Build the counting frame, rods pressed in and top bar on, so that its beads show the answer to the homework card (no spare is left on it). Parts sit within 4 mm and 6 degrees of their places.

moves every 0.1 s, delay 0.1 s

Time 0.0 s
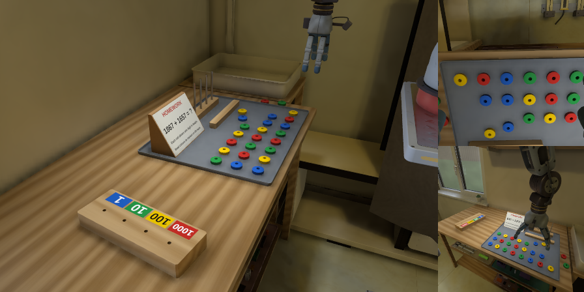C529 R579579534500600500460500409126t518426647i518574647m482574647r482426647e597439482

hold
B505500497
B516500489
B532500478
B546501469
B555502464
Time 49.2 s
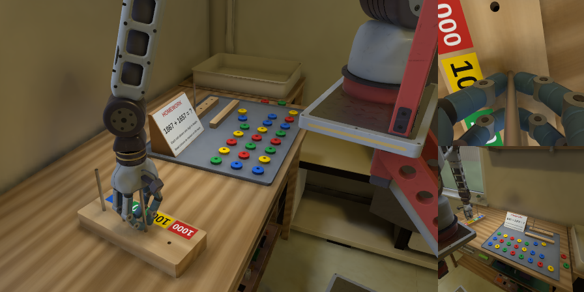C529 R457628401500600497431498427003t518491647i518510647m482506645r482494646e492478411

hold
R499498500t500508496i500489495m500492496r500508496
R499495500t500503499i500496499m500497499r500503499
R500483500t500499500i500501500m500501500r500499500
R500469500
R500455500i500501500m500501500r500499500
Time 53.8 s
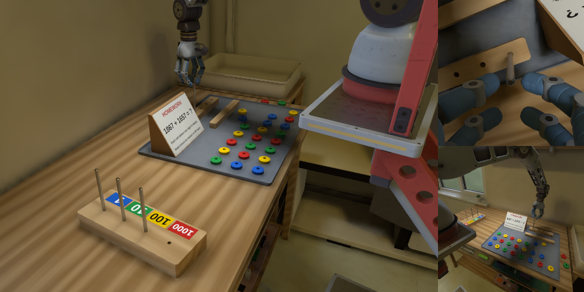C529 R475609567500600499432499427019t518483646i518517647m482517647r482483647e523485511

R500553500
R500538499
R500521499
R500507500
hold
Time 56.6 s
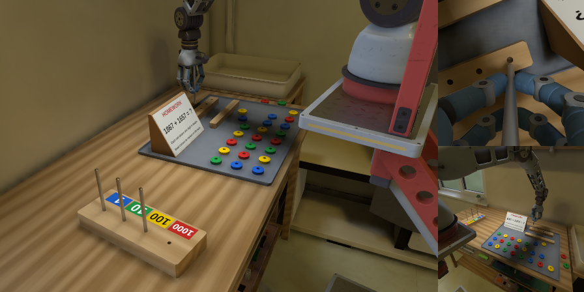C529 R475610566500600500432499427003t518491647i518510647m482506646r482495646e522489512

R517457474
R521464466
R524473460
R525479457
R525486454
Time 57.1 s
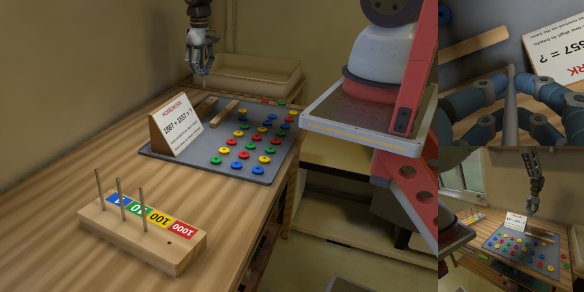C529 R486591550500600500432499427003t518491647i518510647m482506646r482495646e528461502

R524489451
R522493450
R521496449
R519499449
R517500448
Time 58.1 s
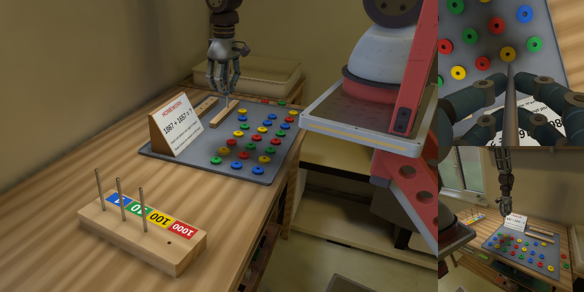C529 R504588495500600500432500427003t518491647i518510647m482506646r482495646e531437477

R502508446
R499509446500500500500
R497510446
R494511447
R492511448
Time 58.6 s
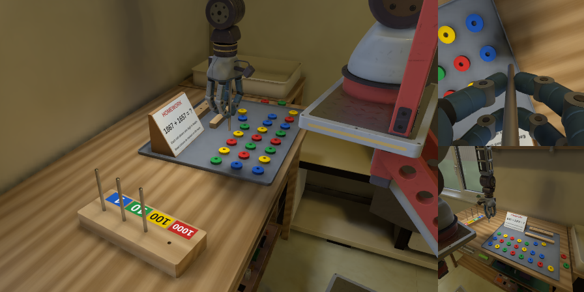C529 R504593466500600500431500427003t518491647i518510647m482506646r482495646e522437461

R489511448
R486512449
R483512450
R481512451
R479512451
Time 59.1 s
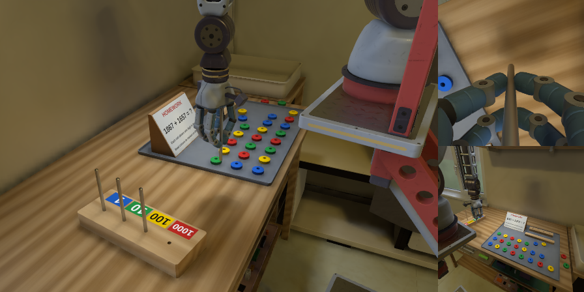C529 R498600439500600500431500427003t518491647i518510647m482506646r482495646e511443440

R477512452
R475513453
R474514454
R473515454
R473516456500500500500
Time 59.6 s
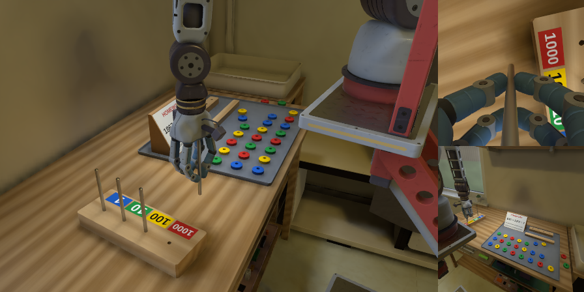C529 R485608414500600500431500427003t518491647i518510647m482506646r482495646e505451419

R471517458
R472518461
R478516469
R485512479
R492506490
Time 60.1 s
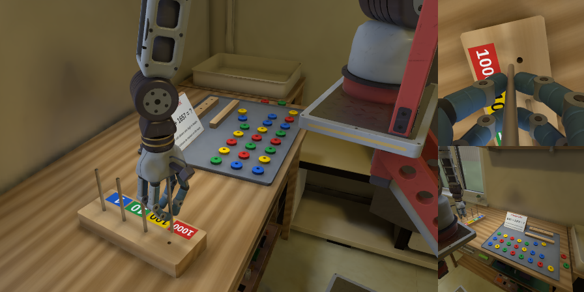C529 R472617394501600500431501427003t518491647i518510647m482506646r482495646e501463404

hold
R500500500
hold
hold
R500501501499500499500
R500503501
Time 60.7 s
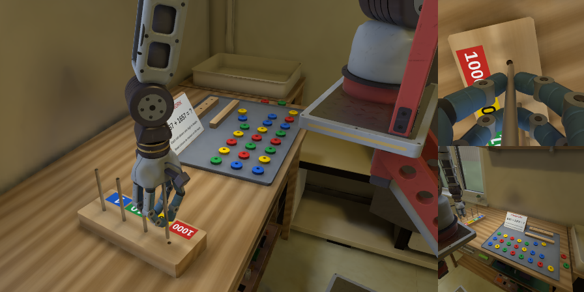C529 R471618392500600500431500427003t518491647i518510647m482506646r482495646e500465402

R500505501499500499500
R501505500
R500505500
R500505500t500510495i500487494
R500506500
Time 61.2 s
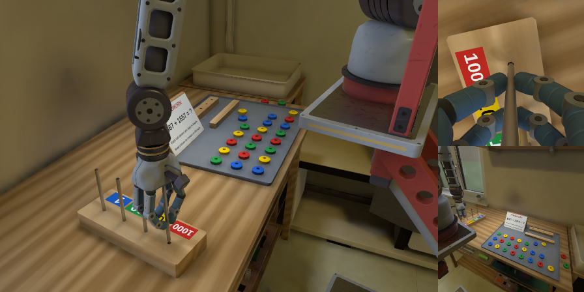C529 R471620392502600498431500427003t518491647i518510647m482506646r482495646e499467403

R500506500
R500506500
R500505500
R500505500
R500505500
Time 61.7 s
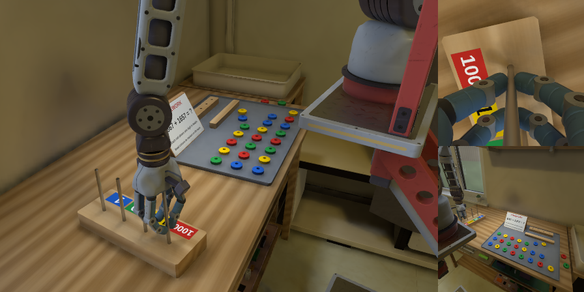C529 R471623392502600498431500427003t518491646i518510647m482506646r482495646e497470402

R500506500
R500506500
R500506500
R500505500
R500505500
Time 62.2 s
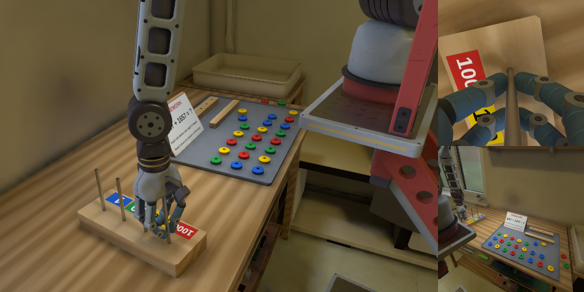C529 R471626392502600499431500427003t518491646i518510647m482506646r482495646e496473402

R500506500
R500506500
R500506500
R500507500
R500508500
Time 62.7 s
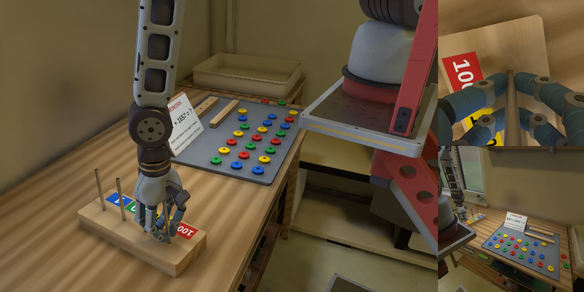C529 R471628392502600498432500427003t518491646i518510646m482506646r482495646e495475402

R500509500
R500500500500500500500
hold
hold
hold
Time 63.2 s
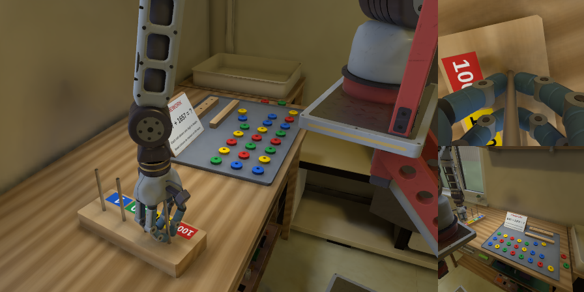C529 R471629392502600498432500427003t518491646i518510646m482506646r482495646e495475402

hold
hold
hold
R500499500
R500497500
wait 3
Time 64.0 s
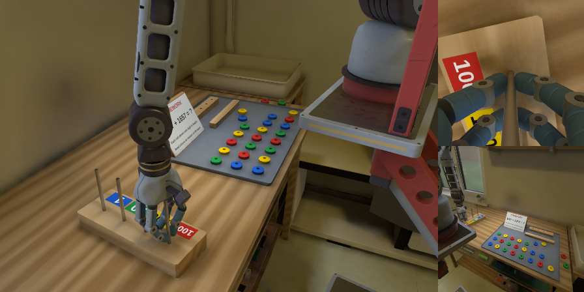C529 R471628392502600498432500427003t518491646i518510646m482506646r482495646e495475402

R499498500t500505498i500493497m500494497r500506497
R499495500t500499500i500499500m500499500r500501500
R499484500i500501500m500501500r500499500
R500470500
R500457500t500500499i500501499m500501499r500499499
R501450501i500502500m500501500
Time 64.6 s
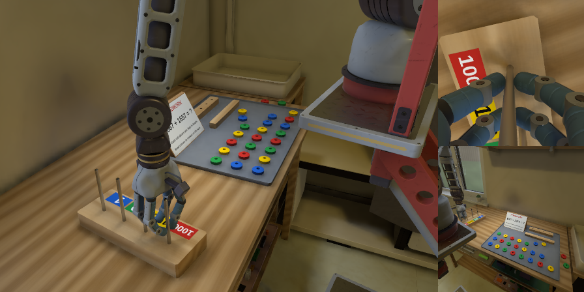C529 R471622392501600498432500427007t518489647i518511647m482508646r482493646e498469403

R505451508t500496500i500505500m500505500r500495500
R509459518t500492500i500508500m500510500r500489500
R516474532t500489501i500510500m500513501r500486501
R522488543t500488501i500511500m500514501r500485501
R525499549t500493500i500507500
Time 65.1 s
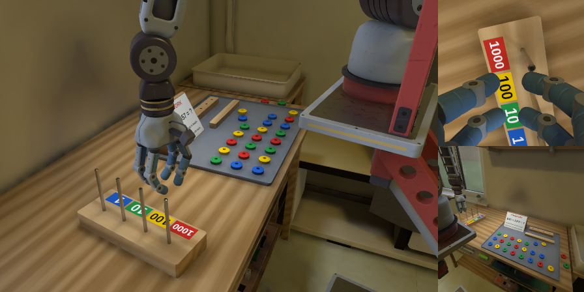C529 R473600398501600498432499427019t518483646i518518647m482514646r482487646e508449411

R525506549
R525510549
R524513547
R522513542
R519513536
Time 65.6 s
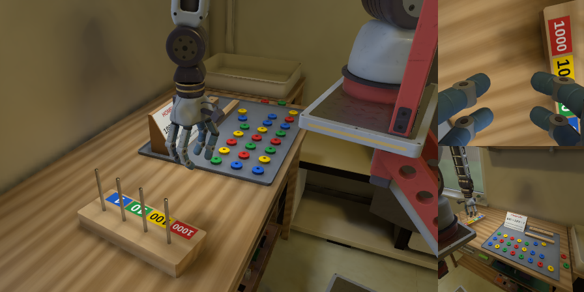C529 R488602426502600498432499427036t518474646i518526647m482526647r482474647e507447428

R517512532501499501500
R513510525
R509506515500500500500
R505504507
hold
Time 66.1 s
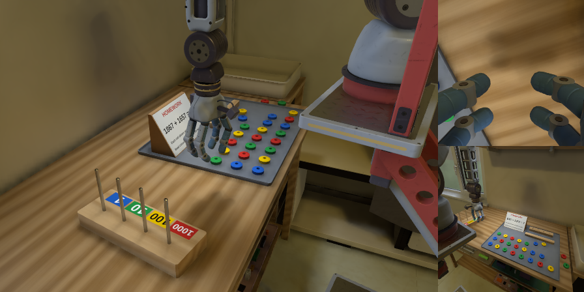C529 R495607441501600499432500427036t518474646i518526647m482526647r482474647e505450440

hold
hold
hold
R500500500500500500500
B493499500
B479496500
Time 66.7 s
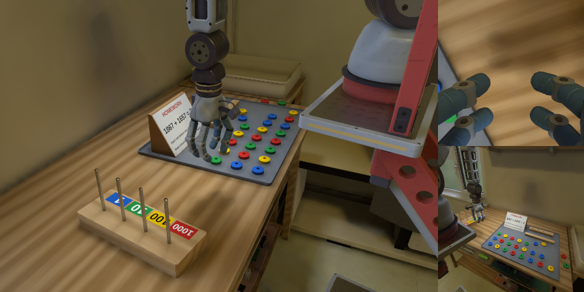C529 R495608441502600499432501427036t518474646i518526647m482526647r482474647e504451441

B463493500
B452492500
B448491500
B451491499
B460493499
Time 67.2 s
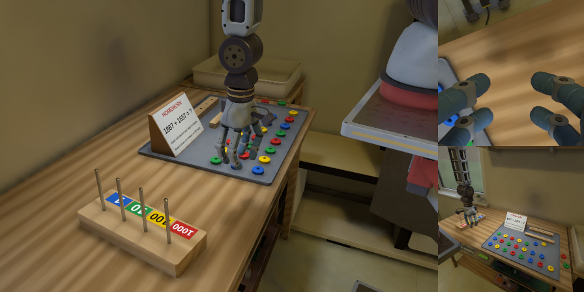C529 R513608434502600499432501427036t518474646i518526647m482526647r482474647e522451433

B476496500
hold
hold
hold
hold
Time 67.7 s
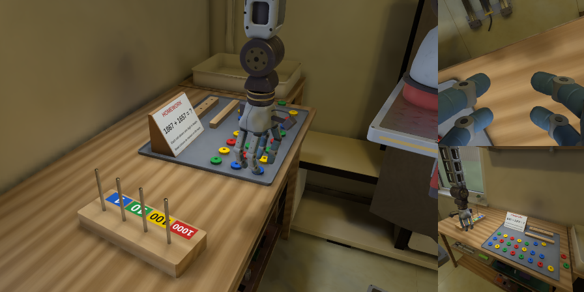C529 R523608429502600499432501427036t518474646i518526647m482526647r482474647e533451428

hold
R500503512
R499506526
R498510539
R498512545
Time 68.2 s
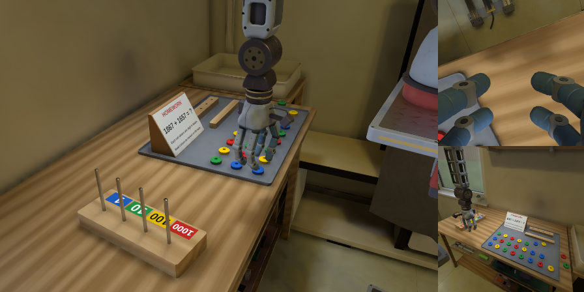C529 R523609434502600499432501427036t518474646i518526647m482526647r482474647e532452433

R499515550
R500516550501500501500
R499517549
R499518549
R499520549
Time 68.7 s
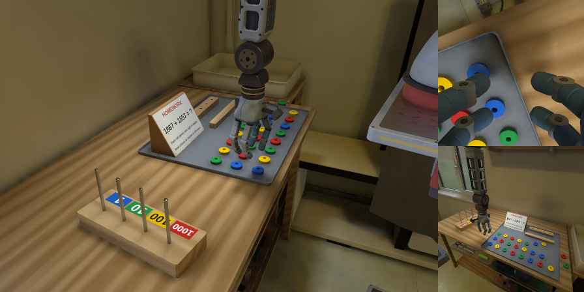C529 R522618463501600499432500427036t518474646i518526647m482526647r482474647e533460456

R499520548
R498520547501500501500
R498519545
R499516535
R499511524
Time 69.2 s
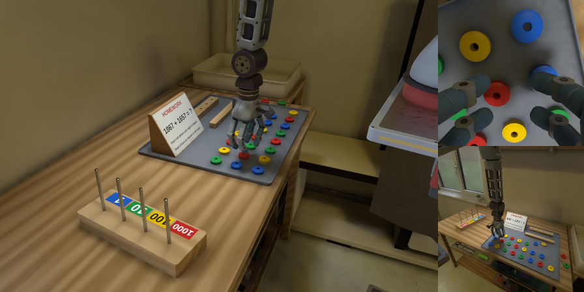C529 R521628487500600500432500427036t518474646i518526647m482526647r482474647e537472475

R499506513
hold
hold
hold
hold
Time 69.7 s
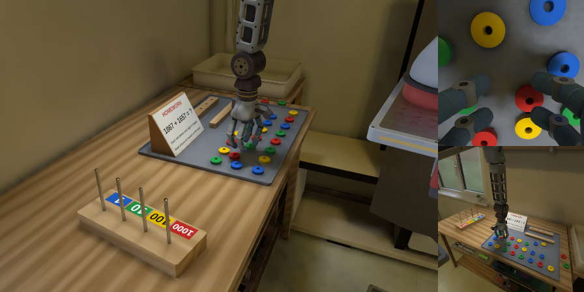C529 R521630492500600500432500427036t518474646i518526647m482526647r482474647e538475479

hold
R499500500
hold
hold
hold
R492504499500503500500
